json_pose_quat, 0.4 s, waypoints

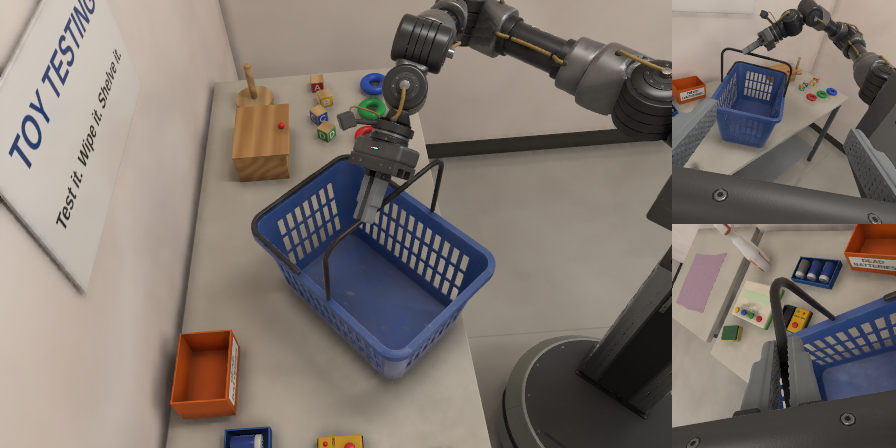R 492 -517 1289, 75 21 -63, -8 -91 -40, 9. L 392 92 1482, -7 -97 -23, -100 7 1, 110. Camera 904 -151 1982, -42 -45 -79, -67 74 -6
{"right": {"position": [0.492, -0.517, 1.289], "rotation": [0.171, -0.894, 0.122, -0.396], "gripper": 0.009}, "left": {"position": [0.392, 0.092, 1.482], "rotation": [0.456, 0.537, -0.573, 0.419], "gripper": 0.110}}

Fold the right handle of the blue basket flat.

{"right": {"position": [0.498, -0.441, 1.264], "rotation": [0.168, -0.898, 0.119, -0.390], "gripper": 0.007}, "left": {"position": [0.393, 0.092, 1.482]}}
